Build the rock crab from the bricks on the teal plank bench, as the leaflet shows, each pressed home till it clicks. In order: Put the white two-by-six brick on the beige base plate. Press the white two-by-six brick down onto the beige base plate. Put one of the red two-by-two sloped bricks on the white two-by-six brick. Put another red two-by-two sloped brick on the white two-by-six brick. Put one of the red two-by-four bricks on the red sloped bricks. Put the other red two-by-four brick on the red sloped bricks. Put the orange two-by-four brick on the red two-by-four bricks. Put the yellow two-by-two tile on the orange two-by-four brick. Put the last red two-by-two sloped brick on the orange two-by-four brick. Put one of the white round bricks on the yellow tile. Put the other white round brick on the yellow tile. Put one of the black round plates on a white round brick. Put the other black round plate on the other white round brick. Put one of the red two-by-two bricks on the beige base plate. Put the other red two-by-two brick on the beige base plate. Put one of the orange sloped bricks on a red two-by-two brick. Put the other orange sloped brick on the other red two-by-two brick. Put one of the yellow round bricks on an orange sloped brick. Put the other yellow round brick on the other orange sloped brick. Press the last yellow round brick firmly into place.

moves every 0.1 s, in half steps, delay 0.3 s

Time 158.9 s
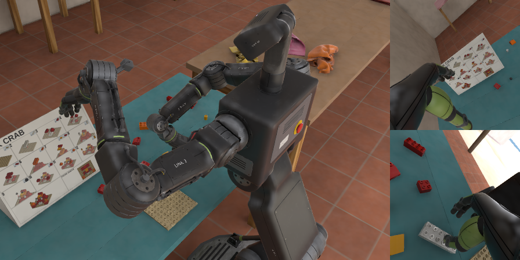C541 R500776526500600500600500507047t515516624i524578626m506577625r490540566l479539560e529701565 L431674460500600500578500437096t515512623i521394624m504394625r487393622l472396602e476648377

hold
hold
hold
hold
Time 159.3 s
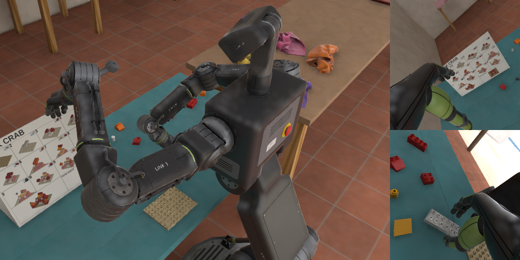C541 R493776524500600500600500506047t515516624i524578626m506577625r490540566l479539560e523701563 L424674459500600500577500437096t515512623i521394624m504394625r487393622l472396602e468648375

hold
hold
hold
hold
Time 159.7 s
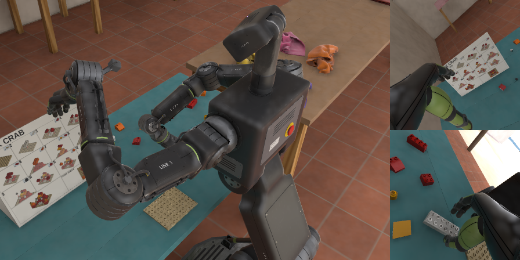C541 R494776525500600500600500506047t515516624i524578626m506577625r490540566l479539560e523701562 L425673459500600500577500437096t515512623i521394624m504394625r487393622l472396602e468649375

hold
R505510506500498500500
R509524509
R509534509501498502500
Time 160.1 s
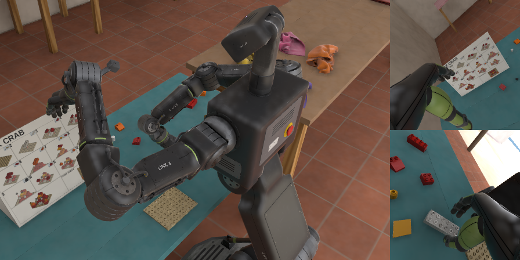C541 R494776525500600500600500506047t515516624i524578626m506577625r490540566l479539560e523701562 L425673459500600500577500437096t515512623i521394624m504394625r487393622l472396602e468649375

R507538505
R505532502
R503522501e503522487
R503514501e507522492
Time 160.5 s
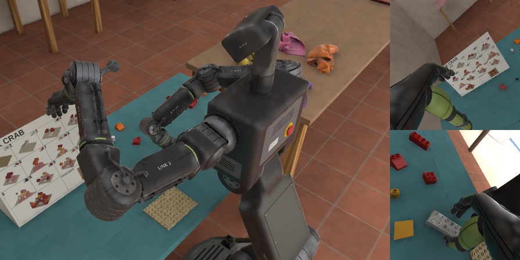C541 R495781526500600500600500507047t515516624i524578626m506577625r490540566l479539560e524703562 L425673459500600500577500437096t515512623i521394624m504394625r487393622l472396602e468649375

R503510501e504520491
R503506501
hold
hold
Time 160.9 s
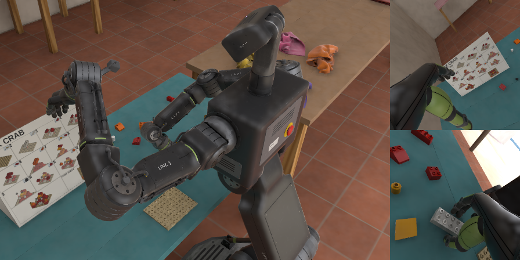C541 R495787526500600500600500507047t515516624i524578626m506577625r490540566l479539560e525709560 L425673459500600500577500437096t515512623i521394624m504394625r487393622l472396602e468649375

R502490499500500500500t500505500i500494500m500495500
R502482499
R502484499t500505500i500494500m500495500
Rt500504500i500494500m500495500
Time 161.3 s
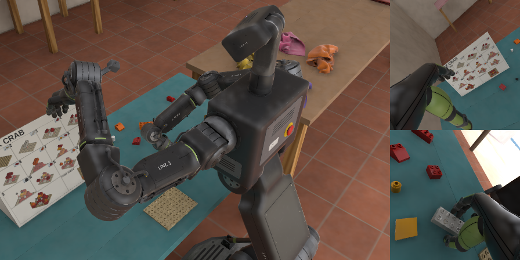C541 R495787526500600500600500507046t515516624i524578626m506577625r490540566l479539560e525709560 L425673459500600500577500437096t515512623i521394624m504394625r487393622l472396602e468649375

Rt500504500i500494500m500495500
Rt500504500i500494500m500495500
Rt500505500i500494500m500495500
Rt499500500i500499500m500495500
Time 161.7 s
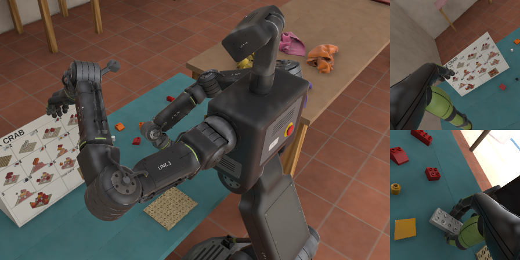C541 R495785526500600500600500507033t515522624i524569626m506570625r490540566l479539560e525708561 L425673459500600500577500437096t515512623i521394624m504394625r487393622l472396602e468649375

Rt500510498i499494498m500496498r500500499l500500499
Rt502528491i498486495m500489495r500500497l500500498
R502498499500502500500t505544481i497478492m499482491l501500497
R502494490500508500500t506546478i497477491m499480490r500500497
R500488478500518500500t506546477i496475490m499478489r500500497l501501497
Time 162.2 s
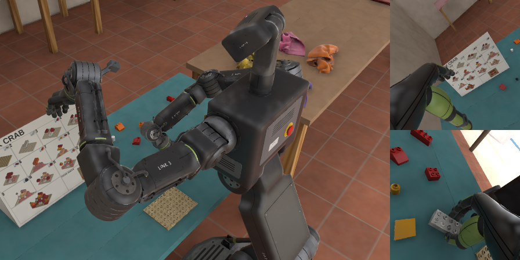C541 R495785526500600500600500507028t515523625i524565626m506566625r490540566l479539559e525708561 L425673459500600500577500437096t515512623i521394624m504394625r487393622l472396602e468649375

R498484465500532500500t506545478r500500497
R495478455500546500500r500500497l500500498
R496474448500560500500r500500497l500500498
R495474446499568503500t508546477l500500498
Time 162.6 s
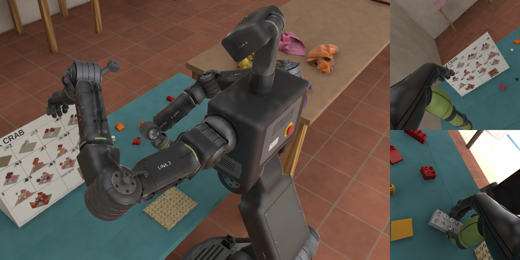C541 R495784524500600500600500500025t515525624i526565625m507566625r490540562l479539556e525708560 L425673459500600500577500437096t515512623i521394624m504394625r487393622l472396602e468649375

R496474448499572503500
R496474448500574500500r500501498l500501498
R495476451500574500500
R496478453498572501500
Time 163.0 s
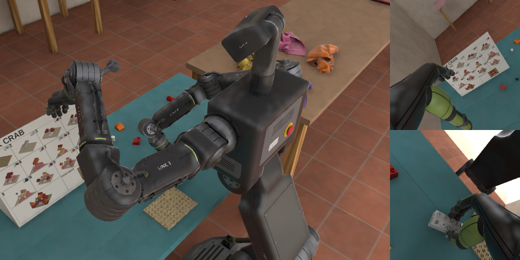C541 R493779513500600500591500459025t514525624i526564625m508566625r490540559l479540553e527710561 L425673459500600500577500437096t515512623i521394624m504394625r487393622l472396602e468649375

R497478454498572501500t509546477r500501499l500501499
R497478454501572502500
R496480453501572502500
R496480453498568501500r499502499
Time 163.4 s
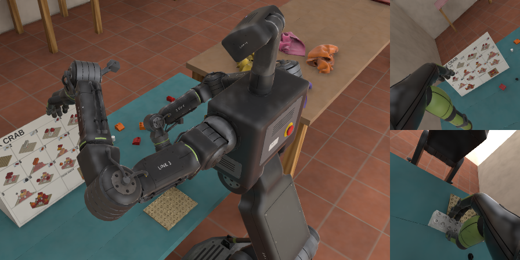C541 R492774502500600501555500417025t514525624i526564625m508566625r490541557l478541552e532713565 L425673459500600500577500437096t515512623i521394624m504394625r487393622l472396602e468649375

R497484454498564501500
R498486456499560503500
R499490458498554501500
R498494461500548500500e513542473
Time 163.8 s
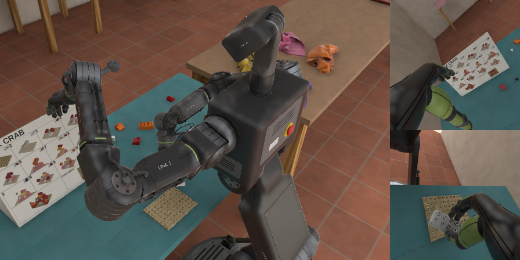C541 R490770491501600501505501400025t516525624i526564626m508566625r490542556l478542551e537714569 L425673459500600500577500437096t515512623i521394624m504394625r487393622l472396602e468649375

R498502461500544500500e529572451
R497508463501542502500e557606419
R498524474501544502500e584618393
R501542488500544500500e596604385
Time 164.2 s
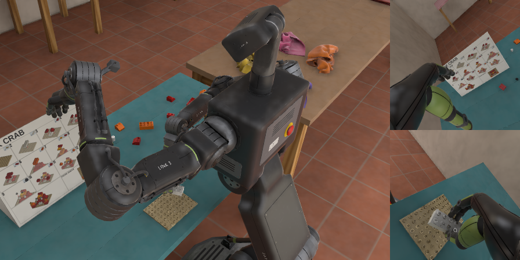C541 R489768482501600501465501407025t516525624i526564626m508566625r490543556l478542551e540720566 L425673459500600500577500437096t515512623i521394624m504394625r487393622l472396602e468649375

R504548498502532499500e572564418
R505540502e538526460
R504524503e512506489
R501510502501500502500
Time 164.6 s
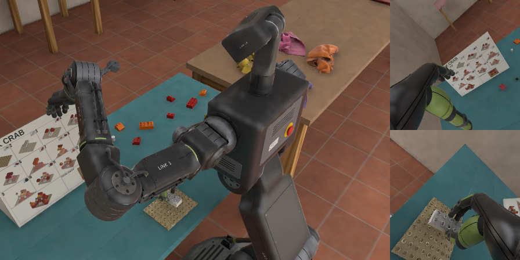C541 R488774476501600499436500423025t516525624i526564626m508565625r490543556l478542551e556742546 L425673459500600500577500437096t515512623i521394624m504394625r487393622l472396602e468649375

hold
Rt508546476i494475489
hold
R507502501500500500500
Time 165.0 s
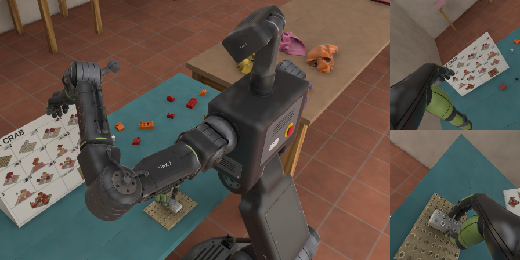C541 R488780476501600500431501427025t516525624i526564626m508565625r490543556l478542551e561746541 L425673459500600500577500437096t515512623i521394624m504394625r487393622l472396602e468649376

R512508501499502498500
R511510499
R506510499
R503508501
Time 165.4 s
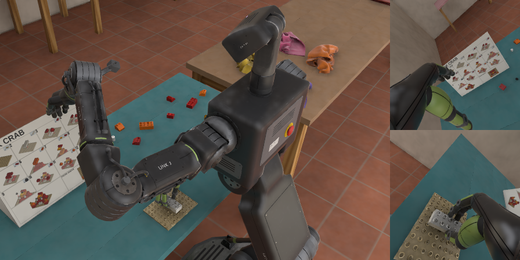C541 R489780476501600500431501427025t517525624i528564625m508565625r490543556l478542551e562746541 L425673459500600500577500437096t515512623i521394624m504394625r487393622l472396602e468649376

R501508502
hold
R503502501t509546477i492475489
hold
